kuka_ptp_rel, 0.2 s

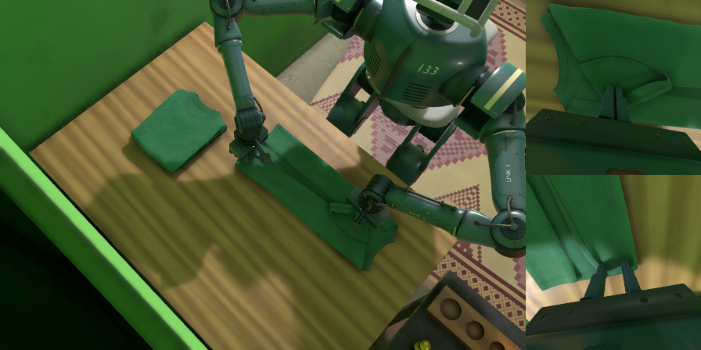R joints 90 45 -114 105 -96 67 -29, 434 -207 25, 0 0 -100, 100 -1 0, 28. L joints 90 42 -115 121 77 -69 77, 353 152 29, 0 0 -100, -7 -100 0, 2. Torso joints 363. Base. Camera 888 238 1304, -31 -27 -91, -69 72 3

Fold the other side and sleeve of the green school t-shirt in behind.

L: PTP_REL {A1 1.27, A2 0.50, A3 0.37, A4 1.50, A5 0.97, A6 -0.81, A7 -4.38}
L: GRIP(0.4)
